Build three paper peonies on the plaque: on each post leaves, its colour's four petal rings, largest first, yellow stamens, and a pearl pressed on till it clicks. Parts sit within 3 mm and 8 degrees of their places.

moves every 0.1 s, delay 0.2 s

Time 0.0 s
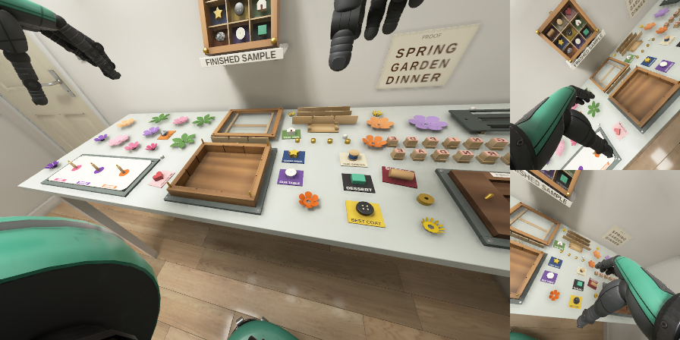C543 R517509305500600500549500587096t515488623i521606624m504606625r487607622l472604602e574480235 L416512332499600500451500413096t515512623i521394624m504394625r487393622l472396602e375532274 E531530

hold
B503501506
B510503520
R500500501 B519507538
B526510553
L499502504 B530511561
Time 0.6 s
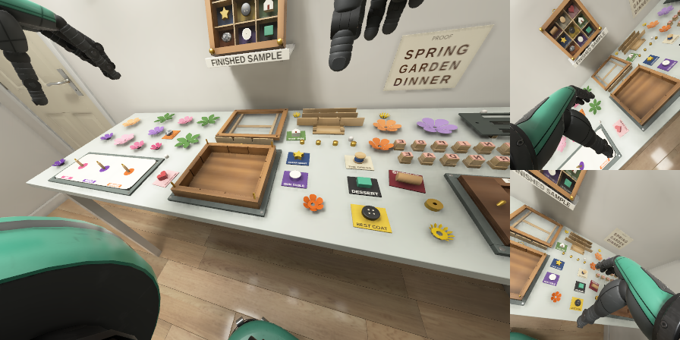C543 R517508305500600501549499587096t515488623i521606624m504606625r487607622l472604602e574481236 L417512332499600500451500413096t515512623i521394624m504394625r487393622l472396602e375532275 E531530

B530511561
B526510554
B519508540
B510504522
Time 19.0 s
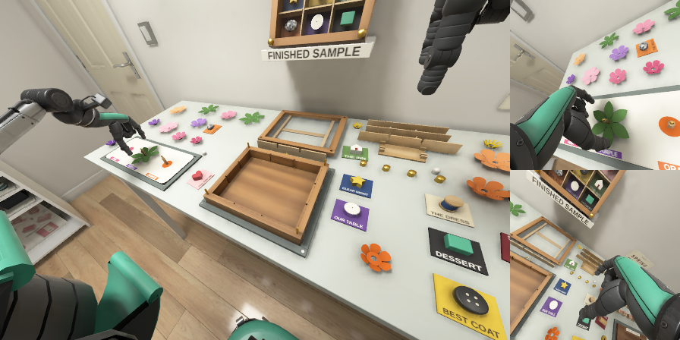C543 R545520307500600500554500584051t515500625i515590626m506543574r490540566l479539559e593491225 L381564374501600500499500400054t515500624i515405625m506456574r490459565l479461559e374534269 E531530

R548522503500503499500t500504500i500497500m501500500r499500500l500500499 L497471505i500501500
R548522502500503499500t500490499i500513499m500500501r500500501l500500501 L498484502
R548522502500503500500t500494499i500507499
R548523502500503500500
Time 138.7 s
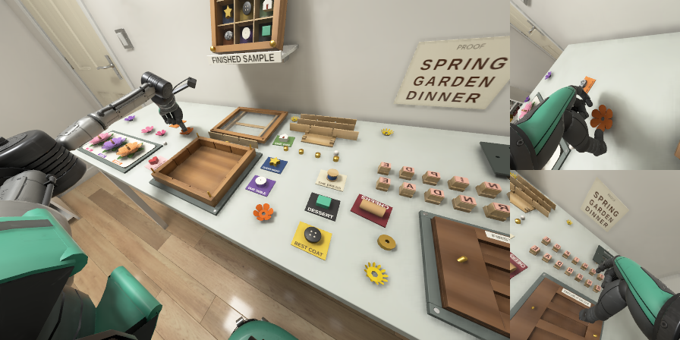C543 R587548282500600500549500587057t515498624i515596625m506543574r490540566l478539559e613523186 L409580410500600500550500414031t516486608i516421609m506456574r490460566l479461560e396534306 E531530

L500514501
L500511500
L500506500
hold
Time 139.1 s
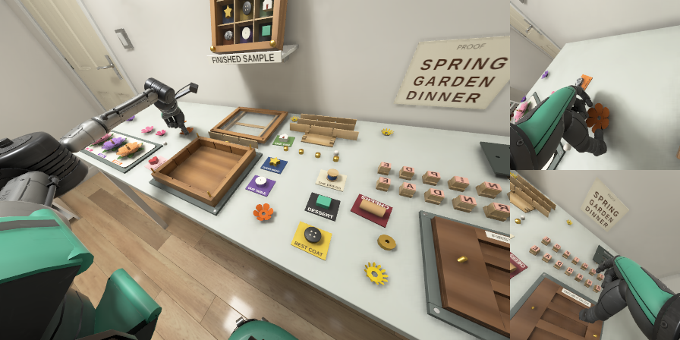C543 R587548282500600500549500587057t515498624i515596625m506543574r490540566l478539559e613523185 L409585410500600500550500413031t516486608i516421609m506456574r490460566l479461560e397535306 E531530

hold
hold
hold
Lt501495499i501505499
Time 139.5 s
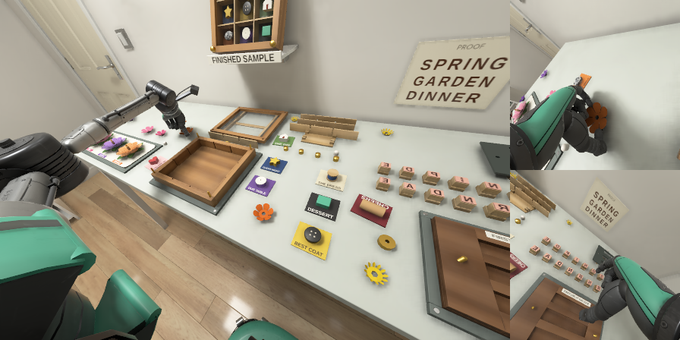C543 R587548282500600500549500587057t515498624i515596625m506543574r490540566l478539559e613523186 L409585410500600500550500413031t516486608i516421609m506456574r490460566l479461560e397535306 E531530

hold
hold
Lt499500500i500501499
Li500502499m500500498r500500498l500500498
Lt500498499i500504499m500500497r500500497
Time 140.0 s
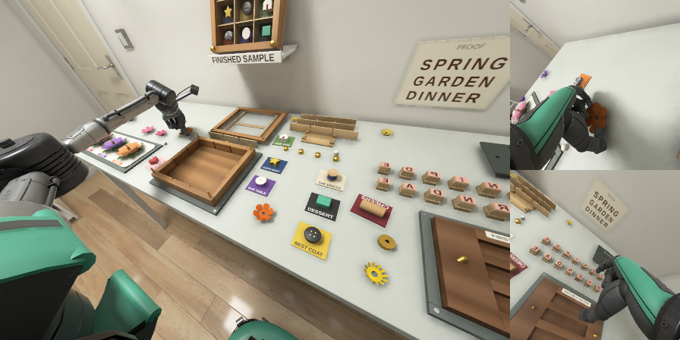C543 R587548282500600500549500587057t515498624i515596625m506543574r490540566l478539559e612523186 L409585410500600500550500413027t516482607i517425608m506456574r490460566l479461560e397535306 E531530

L499496499m500500497l500500497
L497488498m500500497r500500497
L487482493m500500497l500499498
L473480487r500499498l500499498
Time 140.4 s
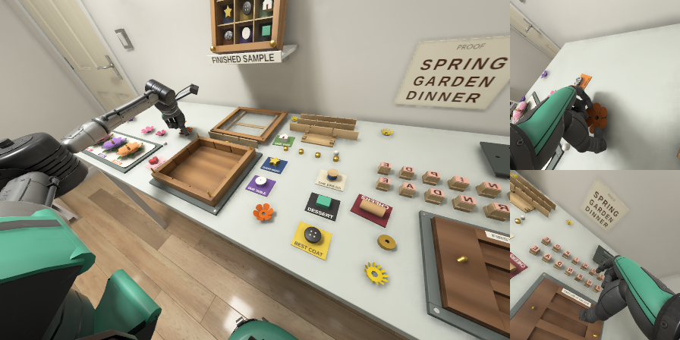C543 R587548282500600500549500587057t515498624i515596625m506543574r490540566l478539559e613523185 L409583410500600500550500413026t516482607i516425607m506456571r490460563l479461557e396535306 E531530

L462480482
L457481479500499500500
L455483478
L455486478
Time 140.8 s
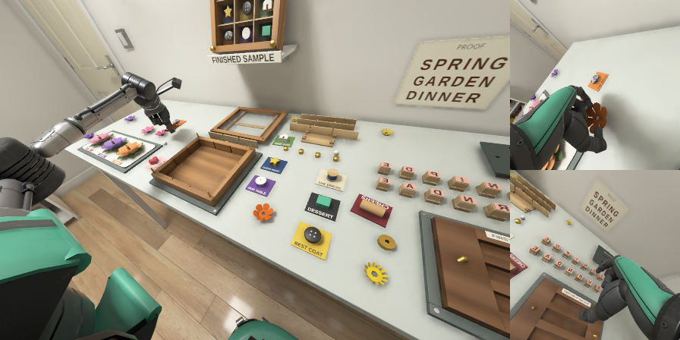C543 R587548282500600500549500587057t515498624i515596625m506543574r490540566l478539559e613523186 L395575403500600500550500414026t516482607i516425607m506456569r490459561l478460555e388533298 E531530

L454488478
L453490477e485499477
L453492478500499500500e487501478
L455495478e489503480
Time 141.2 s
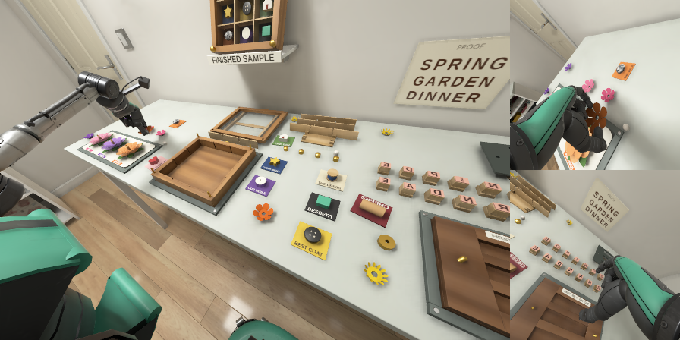C543 R587548282500600500549500587057t515498624i515596625m506543574r490540566l478539559e613523186 L375569393500600500551500414026t516482607i516425607m506456569r490459561l478460555e381531287 E531530

L461497481
L471500486
L482500492
L491500496
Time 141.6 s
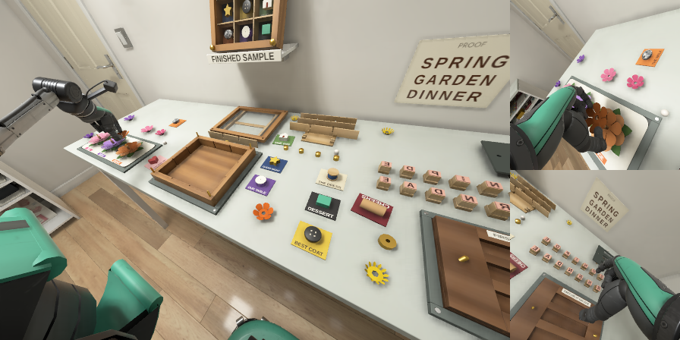C543 R587548282500600500549500587057t515498624i515596625m506543574r490540566l478539559e613523186 L359568386500600500551500414026t516482607i516425607m506456569r490459561l478460555e378531281 E531530

hold
hold
hold
L500500500
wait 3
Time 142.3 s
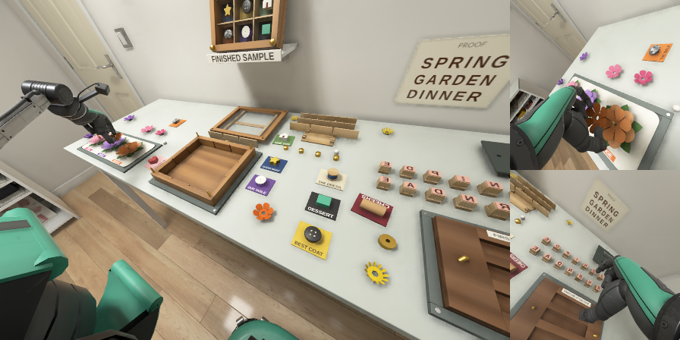C543 R587548281500600500549500587057t515498624i515596625m506543574r490540566l478539559e612522186 L356568384500600500551500414026t516482607i516425607m506456569r490459561l478460555e377531279 E531530

hold
L506501498
L511503497
L512506497
L510507498
L506507498
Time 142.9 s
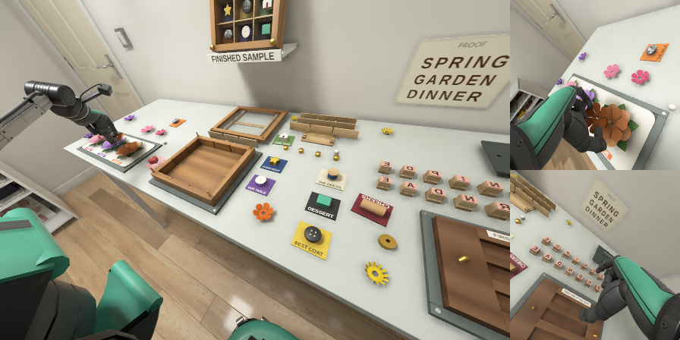C543 R587548281500600500549500587057t515498624i515596625m506543574r490540566l478539559e612522186 L359569383500600500551500414026t516482607i516425607m506456569r490459561l478460555e376531277 E531530

L503507499
L501509500
L500510500
L500511500
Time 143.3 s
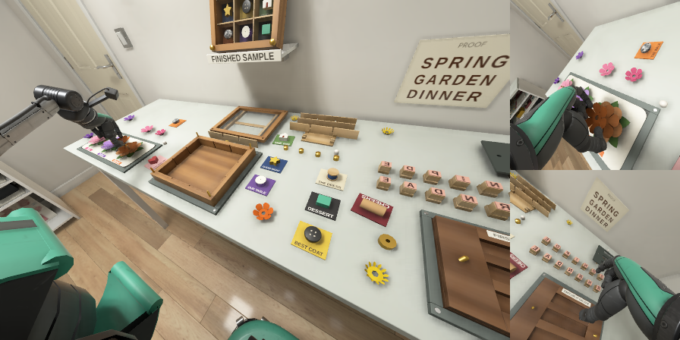C543 R587548281500600500549500587057t515498624i515596625m506543574r490540566l478539559e612522186 L361572383500600500551500414026t516482607i516425607m506456569r490459561l478460555e376531276 E531530

L500512499
L500508499
hold
hold
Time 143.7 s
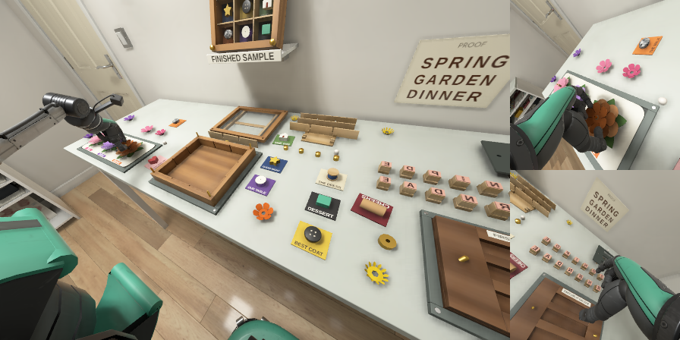C543 R587548281500600500549500587057t515498624i515596625m506543574r490540566l478539559e612522185 L361577383500600500551500414026t517482607i516425608m506456569r490459561l478460555e376531276 E531530

hold
L500499500t499499500
Lt499501500i500501500m500500502r500500502l500500502
L500498500t499503501i499497501m500500505r500501504l500500503
L501496500i500496501m500500505r500501505
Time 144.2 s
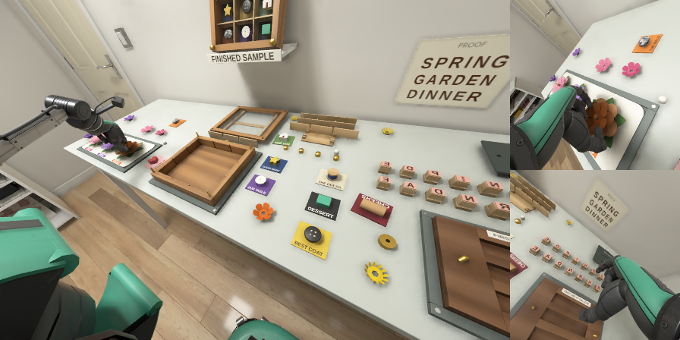C543 R587548281500600500549500587057t515498624i515596625m506543574r490540566l478539559e613522185 L361577383500600500551500414026t516482607i516425608m506456569r490459561l478460555e376531276 E531530

L505490496500503500500r500500502
L512484492500507500500t500501500i500498500r500500501l500500501
L521485486500513500500m500500501
L530491482500517500500e494503481
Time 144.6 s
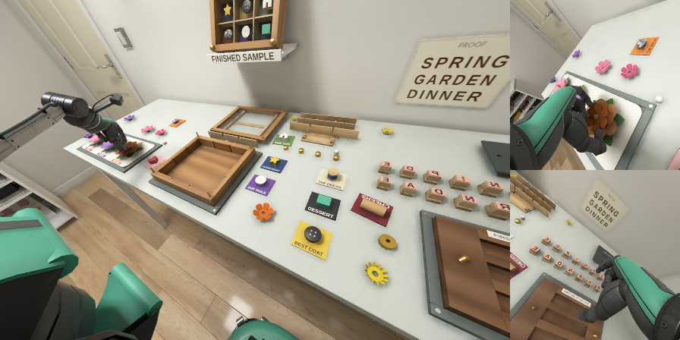C543 R587548281500600500549500587057t515498624i515596625m506543574r490540566l478539559e613522185 L364574381500600500547500412030t515485608i516422608m506456574r490460565l478460558e375531274 E531530

L533494479500519500500l501501501e494504479
L533496479500519500500e495503480
L533496479500520500500e496502482
L533497479499520500500e497503484
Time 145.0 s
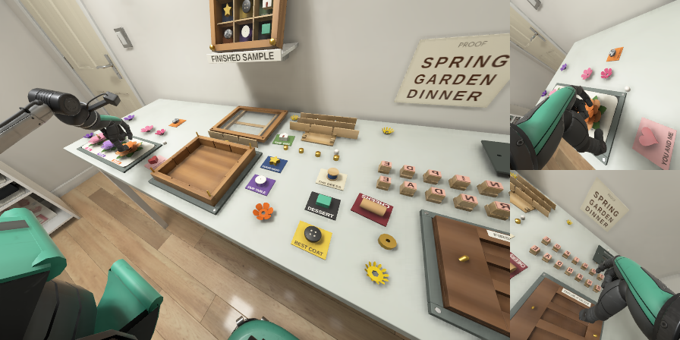C543 R587548282500600500549500587057t515498624i515596625m506543574r490540566l478539559e612522185 L377571373499600500523500403031t516485607i516421608m506456574r490460566l479461559e373532265 E531530

L533497480499520499500
L533498480500519499500
L533499480500519499500
L533499479500520499500
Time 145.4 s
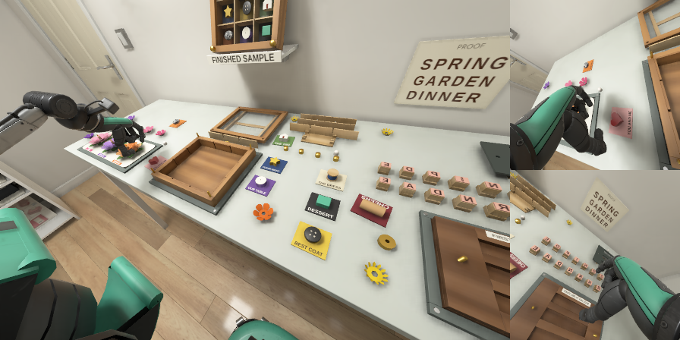C543 R587548282500600500549500587057t515498624i515596625m506543574r490540566l478539559e613523186 L391570365499600500494500400031t516485607i516421608m506456574r490460566l479461559e372533259 E531530

L533499479500520500500e500506493
L533500480499519500500
L533500480499519499500
L533499480500519499500
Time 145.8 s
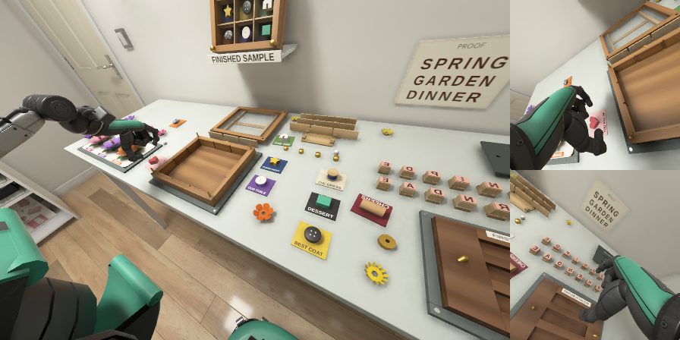C543 R587548282500600500549500587057t515498624i515596625m506543574r490540566l478539559e613523186 L405570356499600500466500406031t516485607i516421608m506456574r490460566l479461559e371535254 E531530

L532500479500519500500
L532500479500519500500
L533500480499520499500e500506502
L533500480499520499500e500506504
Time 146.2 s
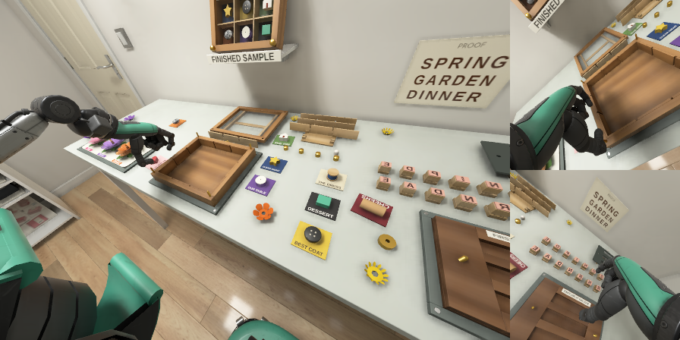C543 R587548282500600500549500587057t515498624i515596625m506543574r490540566l478539559e612523186 L419569347499600500441500419031t516485607i516421608m506456574r490460566l479461559e371535253 E531530

L533500480500519500500e501504507
L532499480500519500500
L532500480500519500500
L533500480499519499500
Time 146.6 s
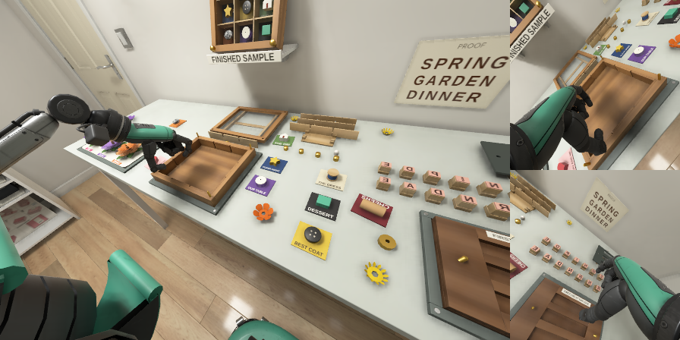C543 R587548282500600500549500587057t515498624i515596625m506543574r490540566l478539559e613523186 L432570340499600500423500436031t516485607i516421608m506456574r490460566l479461559e371537254 E531530

L533500480499519499500
L533500480500519500500
L532500479500519500500e503501518
L532500479500519500500e503501519
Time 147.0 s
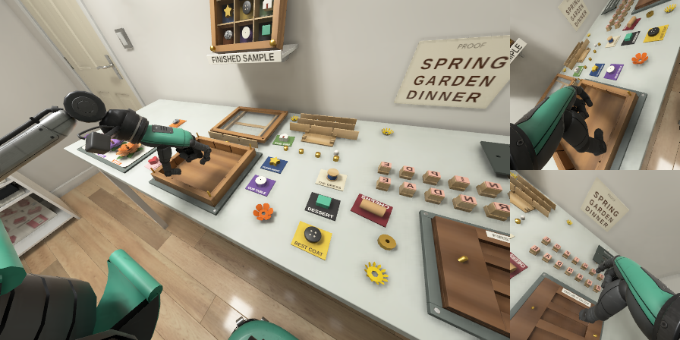C543 R587548282500600500549500587057t515498624i515596625m506543574r490540566l478539559e613523186 L448570330500600500407500464031t516485607i516421608m506456574r490460566l479461559e372536261 E531530

L532499480500519500500e505499523
L533500480500519500500
L533500480500519499500
L532500480499519499500
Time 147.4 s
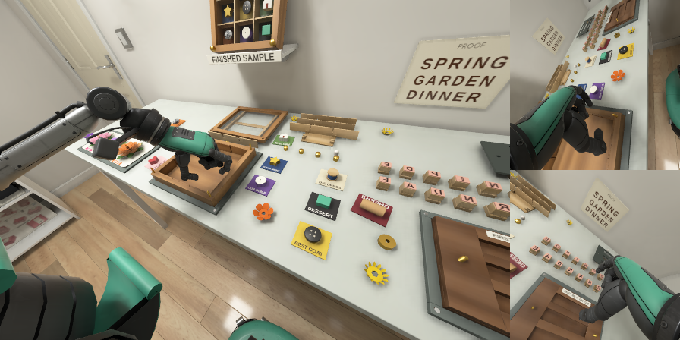C543 R587548281500600500549500587057t515498624i515596625m506543574r490540566l478539559e613523186 L462569322499600500400499492031t516485607i516421608m506456574r490460566l479461559e374536270 E531530

L532503480499519500500
L533508480500519500500
L533513480500519499500
L531516480500518499500
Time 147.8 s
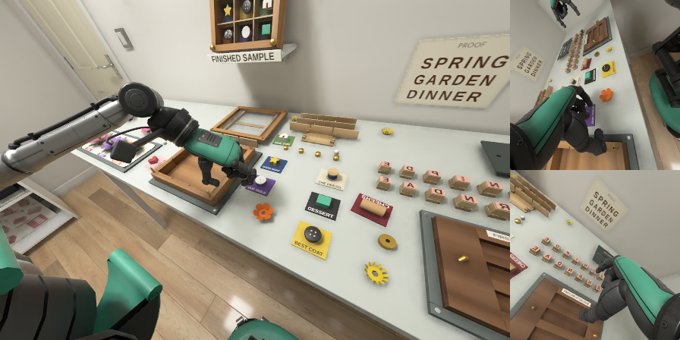C543 R587548282500600500549500587057t515498624i515596625m506543574r490540566l478539559e613523186 L476571313499600500402499520031t516485607i516421608m506456574r490460566l479461559e379533284 E531530

L526514484500515499500
L519510488500511500500
L511505493500506500500
L505502497500503500500
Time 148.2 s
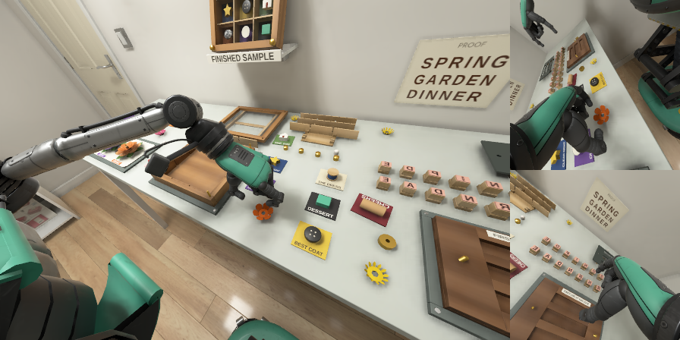C543 R587548281500600500549500587057t515498624i515596625m506543574r490540566l478539559e612522186 L487577306500600500409500542031t516485607i516421608m506456574r490460566l479461559e386532295 E531530

hold
hold
hold
hold
hold
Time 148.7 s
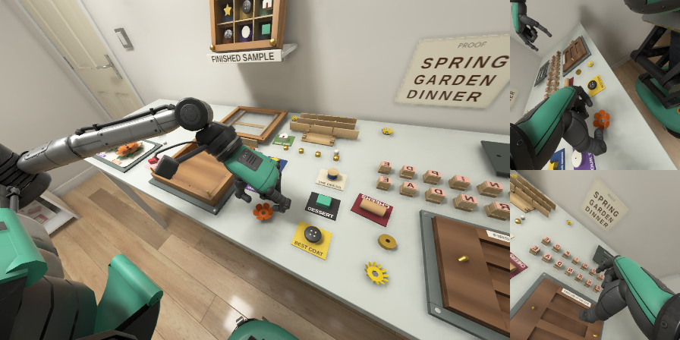C543 R587548282500600500549500587057t515498624i515596625m506543574r490540566l478539559e612522186 L488578305500600500410500544031t516485607i516421608m506456574r490460566l479461559e388532297 E531530

L500508501t500499500i500501500
L501517502500501499500t500497500i500503499m500500498r500499498l500500498
L501518502t500499500i500501500m500500499r499500500l500500501
L500514501t500498500i500502500m500500498r500500499l500500499
L500508500t500500499i500500499m500500501r500500501l500500501
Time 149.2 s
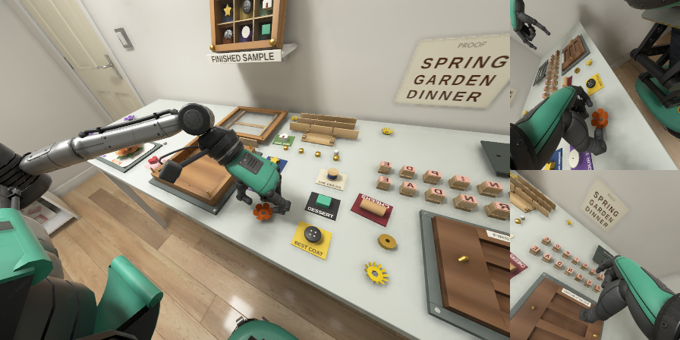C543 R587548282500600500549500587057t515498624i515596625m506543574r490540566l478539559e612523186 L488582306500600500411500545029t516483607i516423608m506456574r490460565l479461558e388533297 E531530

Li500500499
hold
hold
Lt500498500i500503500
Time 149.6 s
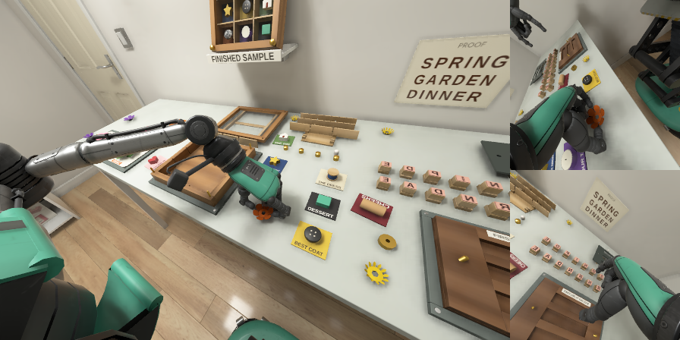C543 R587548282500600500549500587057t515498624i515596625m506543574r490540566l478539559e612522185 L489585306500600500411500545028t516483607i516423607m506456574r490460566l479461559e388533297 E531530

L500499500t501492500i501508501
Li500504500
L500499501t500498499m500500498r500500499l500500499
L499498501t500500499i500500499m500500497r500500497l500500497
L495489503500498500500i500502499m500500497
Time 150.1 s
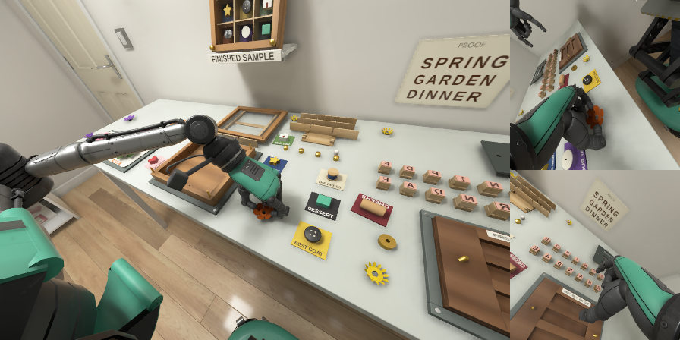C543 R587548282500600500549500587057t515498624i515596625m506543574r490540566l478539559e612522186 L489585306500600500411500545020t516477607i517427608m506456574r490460566l479461559e388533297 E531530

L488479506500495500500i500501500m500500497r500500497
L477473512500490500500t500498500i500502500m500500497r500499498l500499498
L467471519500485500500t501496501i500504501m500500504r500500503l500500503
L461471523500482500500t501499501e479503466
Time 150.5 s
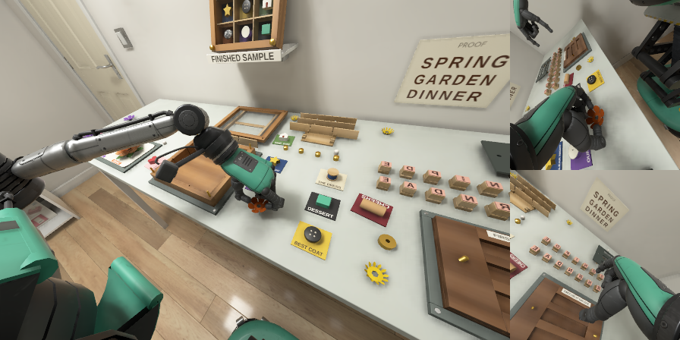C543 R587548282500600500549500587057t515498624i515596625m506543574r490540566l478539559e612522185 L483577309501600500407500538020t516478606i517429607m506456570r490460562l478460556e384532292 E531530

L460475524500482500500t500499499i500502499m500500503l501501503e483507468
L460485524500482501500m500500498r500500499l501500499
L459494525499482501500t500496499i501503499r500500497l501500497
L459499525499481501500m500500497
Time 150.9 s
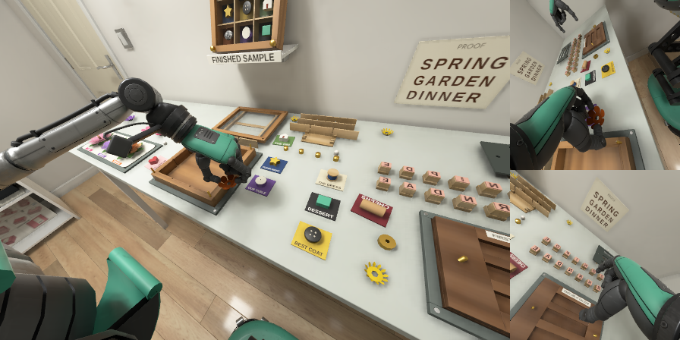C543 R587548282500600500549500587057t515498624i515596625m506543574r490540566l478539559e613523186 L467568320501600501401501512019t517477606i517429608m506456573r490460565l479461559e376535277 E531530

L459500525500481500500m500500497r500500497
L459500525500481500500r499499498l500499498e495506478
L459500526500481500500e497506483
L459500525500482501500
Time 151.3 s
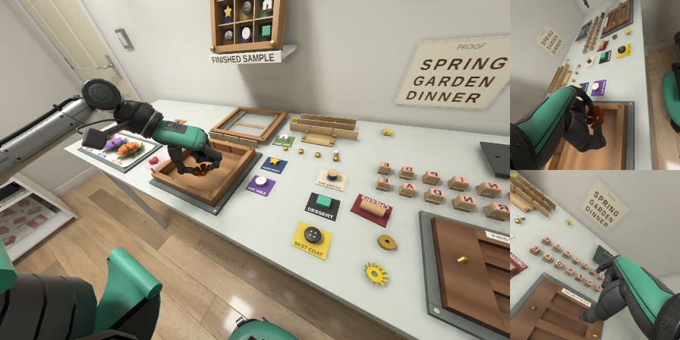C543 R587548282500600500549500587057t515498624i515596625m506543574r490540566l478539559e613523186 L449568330501600500401501484019t517477607i517429608m506456569r490460562l479461556e373537266 E531530

L459499525501482501500
L459500525500481501500
L459500525500481500500
L459500525500481500500e499500494
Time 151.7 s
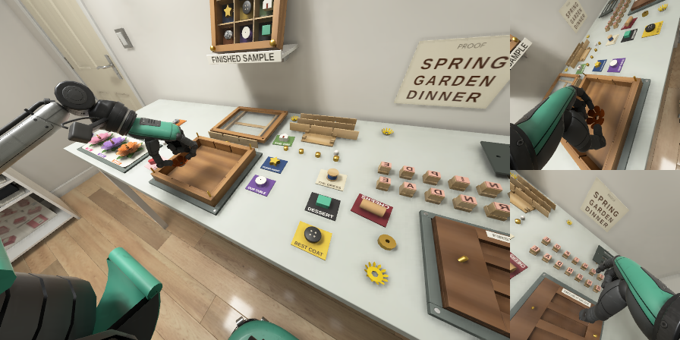C543 R587548282500600500549500587057t515498624i515596625m506543574r490540566l478539559e613523186 L431568341500600500410500457019t517477607i517430608m506457569r490459561l479460555e372537260 E531530

L459499525500481501500e500502499
L460499525500482501500
L460500525501482500500
L459500526501481500500
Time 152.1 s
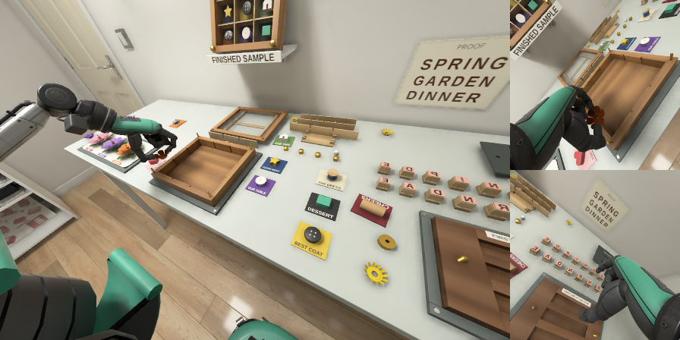C543 R587548282500600500549500587057t515498624i515596625m506543574r490540566l478539559e613523186 L413568352500600499425500434019t517477607i517430608m506457569r490459561l479460555e372537259 E531530

L459499525500481501500
L459499525500481501500
L459500526500481501500e502499511
L460500526501481500500
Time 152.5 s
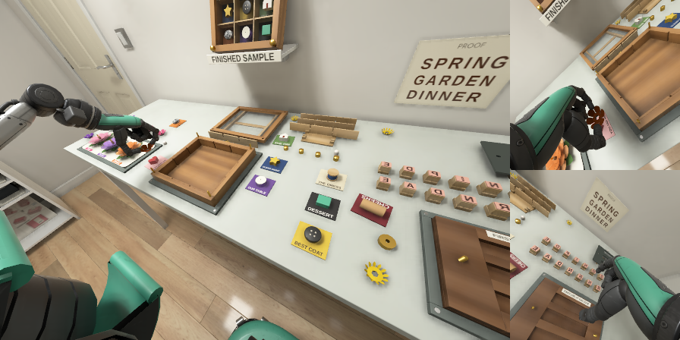C543 R587548282500600500549500587057t515498624i515596625m506543574r490540566l478539559e613523186 L396568362500600499446500416019t517477607i517430608m506457569r490459561l479460555e372535262 E531530

L460500525501481500500
L459500525500481501500
L459501526500481501500
L460501526500482501500
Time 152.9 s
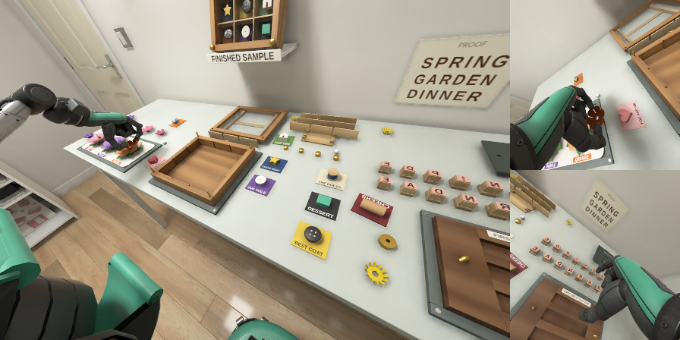C543 R587548281500600500549500587057t515498624i515596625m506543574r490540566l478539559e613522186 L378567373501600499472500404019t517477607i517430608m506457569r490459561l479460555e373533268 E531530

L462501525501482501500
L470501520501485501500
L479500514500490500500
L488500508500495500500
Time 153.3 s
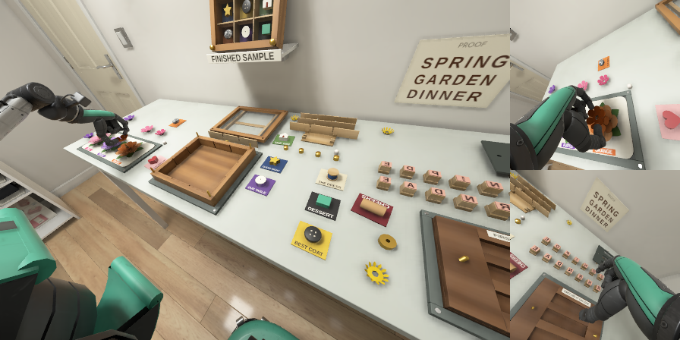C543 R587548281500600500549500587057t515498624i515596625m506543574r490540566l478539559e613522185 L362568383500600500497500400019t517477607i517430608m506457569r490459561l479460555e376532277 E531530

L494500504501497501500
hold
L500499500
hold
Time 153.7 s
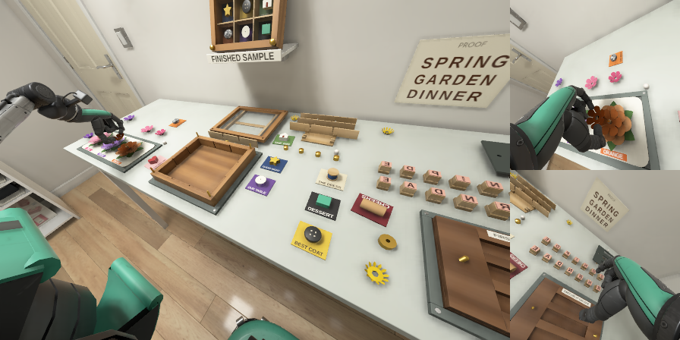C543 R587548281500600500549500587057t515498624i515596625m506543574r490540566l478539559e612522185 L358568385500600500502500400019t517477607i517430608m506457569r490459561l479460555e377532280 E531530

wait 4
L503501498
L506504495
L506506495
L505506496
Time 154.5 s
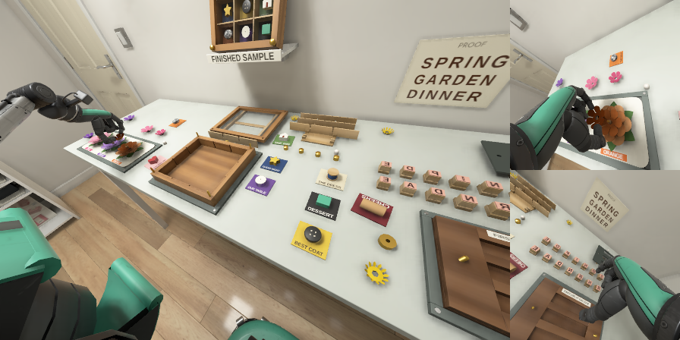C543 R587548281500600500549500587057t515498624i515596625m506543574r490540566l478539559e612522185 L359569385500600500502500400019t517477607i517430608m506457569r490459561l479460555e377532278 E531530

L503507497
L502507499
L501508500
L500509500
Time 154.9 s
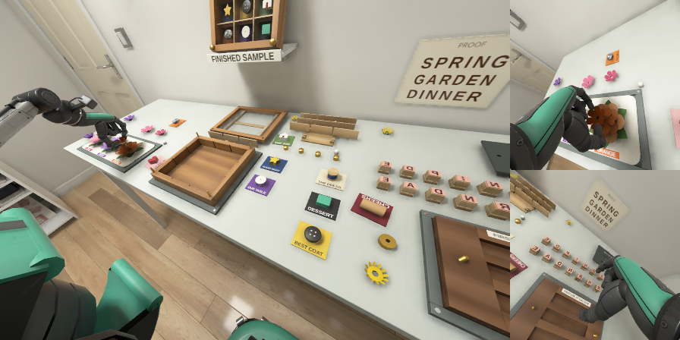C543 R587548281500600500549500587057t515498624i515596625m506543574r490540566l478539559e612522186 L361571383500600500502500400019t517477607i517430608m506457569r490459561l479460555e376532277 E531530

L500510499
L500508500
L500505500
hold
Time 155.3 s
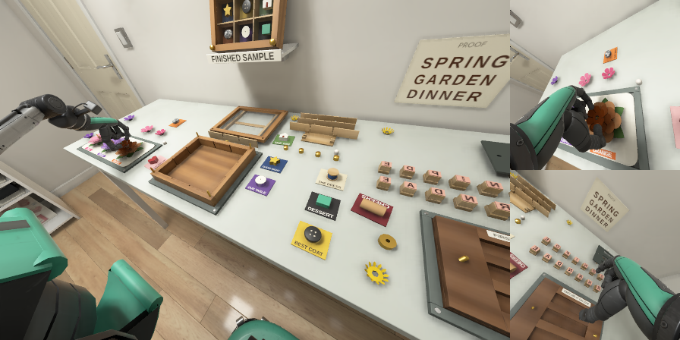C543 R587548281500600500549500587057t515498624i515596625m506543574r490540566l478539559e612522186 L361576383500600500502500400019t517477607i517430608m506457569r490459561l479460555e376532276 E531530

hold
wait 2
L499499500t500498499i500503498m500500499
L499498500t500499500i500501500m500500499
L500498500t500501500i500499500m500500501
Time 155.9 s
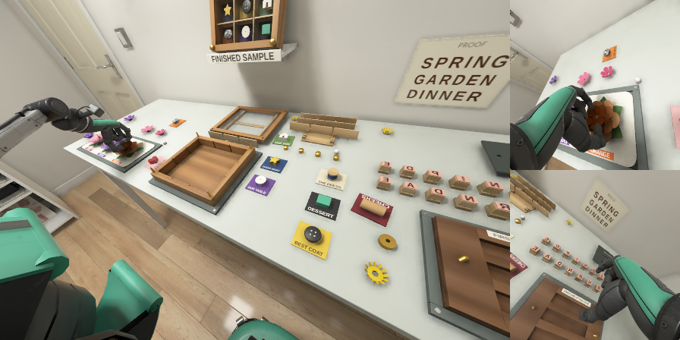C543 R587548281500600500549500587057t515498624i515596625m506543574r490540566l478539559e612522185 L361576383500600500502500400019t517477607i517430608m506457569r490459561l479460555e376532276 E531530

L500497500i500498500m500500501
L501490499t500502500i500497500
L504483499t499505500i499495500m500500501r500500502l500500501e500503500
L516479498500501501500t499504500m500500503l500500502
